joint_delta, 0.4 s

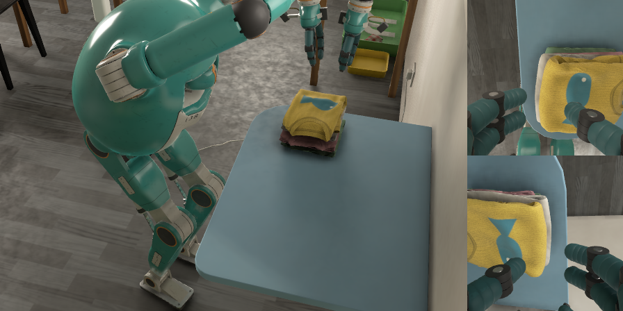R joints 151 7 -81 71 106 -96 -9, 393 198 178, 25 -13 -96, -19 97 -18, 34, tips 0 -26 145, 12 26 147, -12 25 147. L joints 116 80 -62 104 -64 97 -23, 476 209 181, -5 -19 -98, 19 -97 18, 34, tips 0 26 146, 12 -25 147, -12 -25 147. Torso joints 370. Base. Camera 850 -1050 976, -37 65 -66, 87 49 0

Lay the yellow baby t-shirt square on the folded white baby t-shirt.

R502567540587535490543559t500468500i500532500m500533500 L516549517522510544490559t500532500i500467500m500468500 B500500500
